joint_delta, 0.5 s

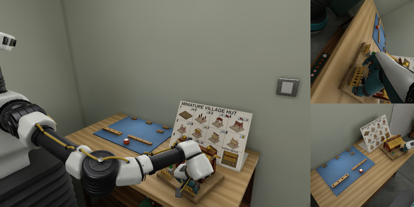R joints 7 73 67 114 -75 -114, 396 -597 62, 39 -9 -92, 22 98 0, 46, tips 15 5 124, 15 88 125, 6 45 63, -10 42 56, -22 42 51. Torso joints 322. Base. Camera -195 -898 665, 75 57 -33, 59 -81 -5

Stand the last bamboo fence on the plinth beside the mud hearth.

R513482487480493493485t500510500i501490500m500500500r499500501l501500500 B500500500
